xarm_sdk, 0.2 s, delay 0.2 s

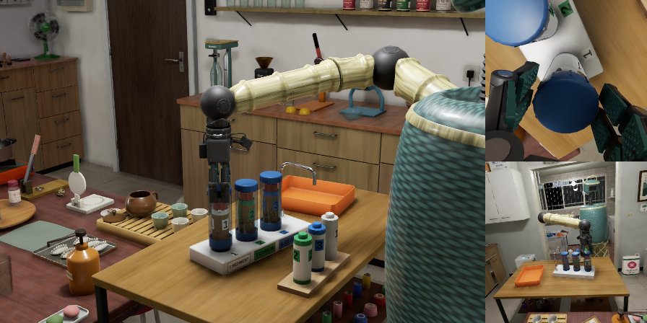R 716 71 1088, 0 0 -100, -77 63 0, 70. Base. Camera -454 936 1616, 74 -60 -29, -63 -78 -1
arm.set_servo_cartesian([715.6, 70.6, 1088.3, 179.9, -0.1, -129.3])
arm.set_gripper_position(534)
base.move(0.0, 0.0, 0.0)

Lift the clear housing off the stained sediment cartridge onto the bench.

arm.set_servo_cartesian([715.5, 69.0, 1090.0, 179.8, -0.1, -169.7])
